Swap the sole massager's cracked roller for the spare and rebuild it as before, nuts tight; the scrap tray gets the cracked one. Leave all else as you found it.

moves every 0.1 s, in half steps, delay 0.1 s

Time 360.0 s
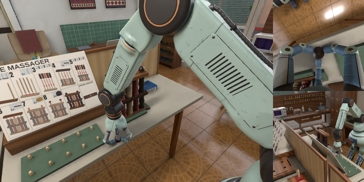C532 R476631361500600500404500527030t500477632i520512632m480512632e519499333

R500500500t500499499i498499499m502499499
Rt500502498i494496496m506497497
Rt500505496i490494493m509494494
Rt500506497m509495494
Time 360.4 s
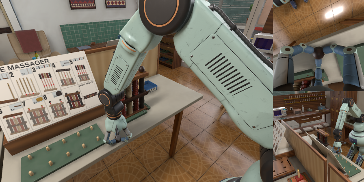C532 R476631361500600500404500527028t500478632i518510632m481511632e519499333

Rt500505498i493497496m507497496
Rt500503498i495498497m505498497
hold
hold
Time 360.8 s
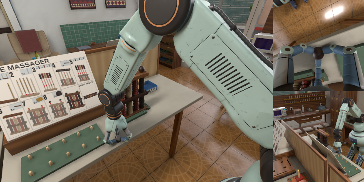C532 R476631361500600500404500527026t500478631i518510631m482510631e519499333

R500480500
R500460500500496500500
R500440500500476500500
R500426502500450500500
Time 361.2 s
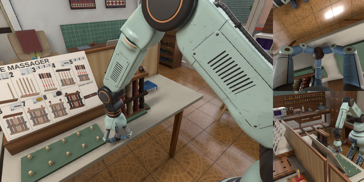C532 R476625360500600500403500523026t500478631i518510631m482510631e523494331

R501410504500428500500i494497497m506497497
R503394506498412500500t500504498i493496496m507497496
R505388509498416500500t500505498i492495496m508496496
R506390515500426500500m509496495
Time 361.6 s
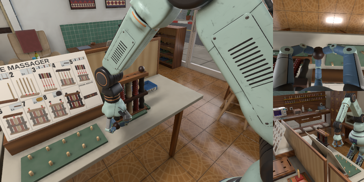C532 R477605361500600500405500469026t500478631i518510631m482510631e532484324

R506390525500424500500
R507394535500420498500i492495495m508496495
R501398548500416498500
R493404558498414500500
